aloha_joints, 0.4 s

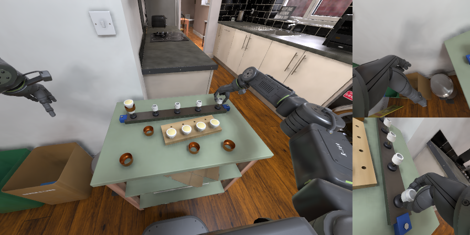R joints 80 47 -75 50 109 -65 -50, 651 -352 75, 1 3 -100, 70 71 3, 24, tips 12 20 104, 20 57 105, 5 57 105, -9 36 47, -18 35 42. L joints 142 66 -132 106 77 -74 66, 526 381 222, 0 0 -100, -88 -48 0, 81, tips 13 10 103, 18 -89 104, 3 -90 105, -11 -90 102, -24 -88 86. Torso joints 597. Base. Head -9 44. Camera 132 -11 491, 71 -11 -70, -15 -99 0
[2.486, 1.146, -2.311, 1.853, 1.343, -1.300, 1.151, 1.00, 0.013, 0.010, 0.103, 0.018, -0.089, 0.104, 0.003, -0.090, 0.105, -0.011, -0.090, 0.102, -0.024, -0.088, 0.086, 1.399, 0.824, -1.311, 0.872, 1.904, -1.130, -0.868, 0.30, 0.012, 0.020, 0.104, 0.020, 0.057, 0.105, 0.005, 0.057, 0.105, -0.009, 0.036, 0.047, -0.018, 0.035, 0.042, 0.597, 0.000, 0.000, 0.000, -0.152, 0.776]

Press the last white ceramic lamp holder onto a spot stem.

[2.482, 1.139, -2.310, 1.846, 1.346, -1.298, 1.151, 1.00, 0.013, 0.010, 0.103, 0.018, -0.089, 0.104, 0.003, -0.090, 0.105, -0.011, -0.090, 0.102, -0.024, -0.088, 0.086, 1.378, 0.814, -1.309, 0.853, 1.906, -1.119, -0.888, 0.11, 0.015, 0.049, 0.093, 0.018, 0.042, 0.100, 0.004, 0.044, 0.099, -0.009, 0.036, 0.046, -0.018, 0.034, 0.043, 0.597, 0.000, 0.000, 0.000, -0.154, 0.776]
